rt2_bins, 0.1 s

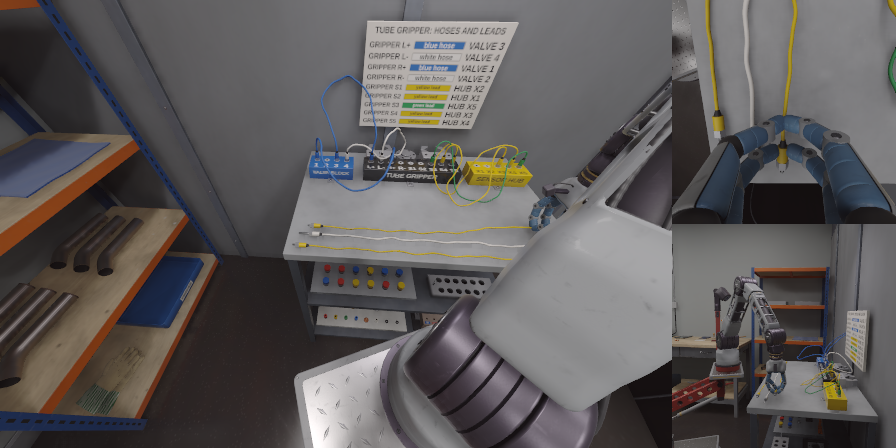R 508 -500 42, 4 4 -100, 95 -31 3, 0, tips 19 -4 146, 18 5 146, -18 9 145, -18 -13 145. Camera 287 166 500, 64 -20 -74, -30 -95 0

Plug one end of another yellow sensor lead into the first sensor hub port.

0 136 128 138 137 109 125 255 128 128 128 128 128 128 128 128 128 128 128 128
